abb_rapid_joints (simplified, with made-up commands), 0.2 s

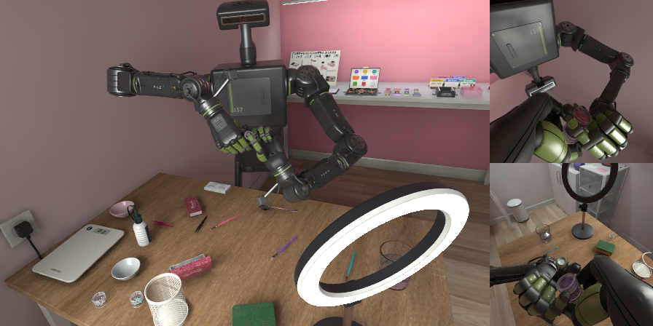R joints 110 34 -100 105 103 -50 67, 441 22 284, -38 45 -81, 92 31 -26, 0, tips 17 31 122, 18 46 121, 6 45 60, -10 43 56, -22 42 51. L joints 47 27 -62 81 15 83 -46, 445 24 337, 33 -45 83, 93 29 -21, 16, tips 15 -24 124, 15 -67 125, 6 -43 73, -10 -40 66, -22 -39 60. Torso joints 373. Base. Camera 1202 111 621, -89 -12 -45, -10 99 -8
T_ROB_R: MoveAbsJ [109.9,33.8,-100.0,105.3,103.1,-50.2,67.5], v10, fine, tool0;
T_ROB_R: g_MoveTo 0.0;
T_ROB_R: Set_thumb [17.1,31.3,122.4];
T_ROB_R: Set_index [18.3,45.7,121.4];
T_ROB_R: Set_middle [5.6,45.5,59.7];
T_ROB_R: Set_ring [-9.8,43.2,56.2];
T_ROB_R: Set_little [-21.6,41.9,51.1];
T_ROB_L: MoveAbsJ [46.5,27.2,-62.4,80.6,15.4,82.9,-46.3], v10, fine, tool0;
T_ROB_L: g_MoveTo 16.1;
T_ROB_L: Set_thumb [15.1,-24.0,124.3];
T_ROB_L: Set_index [15.1,-66.7,125.1];
T_ROB_L: Set_middle [6.4,-43.4,72.8];
T_ROB_L: Set_ring [-9.9,-40.4,66.3];
T_ROB_L: Set_little [-21.7,-39.2,60.0];
Set_torso [373.0];
Set_base [0.0,0.0,0.0];

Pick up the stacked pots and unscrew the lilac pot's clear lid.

T_ROB_R: MoveAbsJ [110.0,33.5,-100.1,105.4,102.9,-50.3,67.7], v10, fine, tool0;
T_ROB_R: Set_thumb [19.9,70.1,103.8];
T_ROB_R: Set_index [24.9,15.2,99.3];
T_ROB_R: Set_middle [6.1,44.5,63.7];
T_ROB_R: Set_ring [-9.9,43.3,55.9];
T_ROB_R: Set_little [-21.1,41.6,51.6];
T_ROB_L: MoveAbsJ [46.9,26.9,-62.3,80.7,15.5,82.4,-46.2], v20, fine, tool0;
T_ROB_L: Set_thumb [15.1,-22.8,124.2];
T_ROB_L: Set_index [15.1,-62.7,125.1];
T_ROB_L: Set_middle [6.1,-43.4,74.4];
T_ROB_L: Set_ring [-9.9,-40.5,66.3];
T_ROB_L: Set_little [-21.3,-39.2,59.4];
Set_base [0.1,0.0,0.0];
